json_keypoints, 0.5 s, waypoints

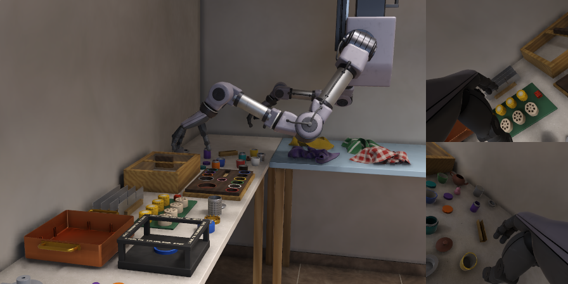R 503 -523 170, 4 -2 -100, 100 -6 4, 57, tips 15 12 125, 24 85 126, 5 84 125, -11 40 65, -27 38 59. L 592 425 246, 0 0 -100, -100 0 0, 96, tips 15 12 123, 26 -105 124, 5 -106 125, -16 -106 122, -40 -102 103. Base. Camera 111 2117 628, 23 -95 -20, -97 -24 0
{"right": {"points": [498.1, -520.8, 289.6, 464.6, -520.4, 168.1, 541.2, -525.1, 171.3], "thumb": [15.4, 12.5, 124.6], "index": [23.9, 84.6, 125.8], "middle": [5.0, 83.9, 125.1], "ring": [-11.3, 40.1, 65.1], "little": [-27.0, 37.6, 58.7]}, "left": {"points": [592.4, 424.7, 366.0, 534.5, 424.9, 246.0, 650.5, 424.9, 246.0], "thumb": [15.0, 12.0, 123.1], "index": [25.9, -105.4, 124.4], "middle": [5.0, -106.2, 125.3], "ring": [-16.1, -106.3, 121.7], "little": [-39.7, -102.0, 103.2]}, "base": [0.0, 0.0, 0.000]}

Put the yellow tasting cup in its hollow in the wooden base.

{"right": {"points": [518.9, -517.5, 194.7, 479.7, -517.3, 74.5, 559.8, -518.1, 75.0], "thumb": [14.7, 9.6, 124.4], "index": [24.1, 85.3, 125.8], "middle": [5.0, 84.2, 125.2], "ring": [-11.3, 40.1, 65.8], "little": [-27.0, 37.6, 59.5]}, "left": {"points": [592.4, 424.8, 365.9, 534.5, 424.8, 245.9, 650.5, 424.8, 245.9]}}
